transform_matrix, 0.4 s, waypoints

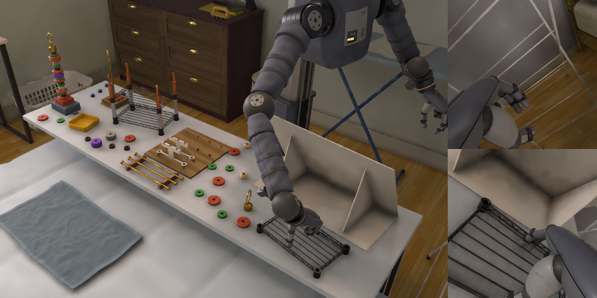R 390 -517 29, 0 1 -100, -1 100 1, 78, tips 14 0 125, 24 93 126, 6 92 125, -10 40 66, -22 39 59. L 420 120 177, 0 0 -100, -99 -17 0, 28, tips 15 -25 124, 24 -68 125, 6 -68 125, -10 -40 66, -21 -39 60. Base. Camera 947 -1294 982, -63 53 -57, 64 76 0
right matrix: -1.000 -0.013 0.000 0.390 -0.013 1.000 0.008 -0.517 0.000 0.008 -1.000 0.029; gripper: 0.078; thumb: 0.014 0.000 0.125; index: 0.024 0.093 0.126; middle: 0.006 0.092 0.125; ring: -0.010 0.040 0.066; little: -0.022 0.039 0.059
left matrix: 0.169 -0.986 -0.001 0.420 -0.986 -0.169 -0.001 0.120 0.001 0.002 -1.000 0.177; gripper: 0.028; thumb: 0.015 -0.025 0.124; index: 0.024 -0.068 0.125; middle: 0.006 -0.068 0.125; ring: -0.010 -0.040 0.066; little: -0.021 -0.039 0.060
base: 0.000 0.000 0.000

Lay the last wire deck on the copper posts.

right matrix: -1.000 -0.014 0.001 0.389 -0.014 1.000 0.007 -0.517 -0.001 0.007 -1.000 0.022; gripper: 0.061; thumb: 0.016 0.016 0.125; index: 0.023 0.086 0.126; middle: 0.006 0.084 0.125; ring: -0.010 0.040 0.063; little: -0.021 0.039 0.057
left matrix: 0.169 -0.986 -0.001 0.420 -0.986 -0.169 -0.001 0.120 0.001 0.001 -1.000 0.177; thumb: 0.014 -0.025 0.124; little: -0.022 -0.039 0.059
